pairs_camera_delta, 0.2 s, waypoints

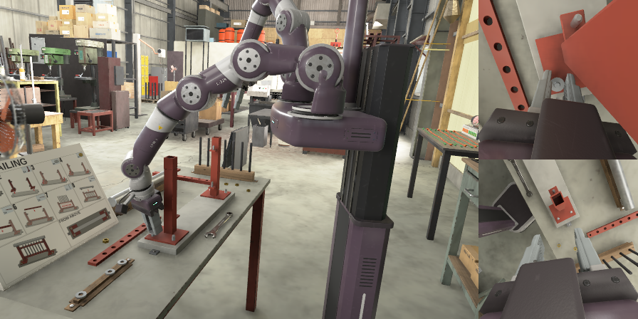R -35 -221 1434, -24 97 -5, -83 -18 53, 50. L -261 210 1075, 14 88 45, 76 20 -62, 23. Base. Camera 527, 5 -97 -24

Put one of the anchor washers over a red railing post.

R: position x=+0 y=+0 z=+0 | L: position x=-1 y=+6 z=+1 rotation rx=+0.1 ry=-0.2 rz=+0.1 grip=-23
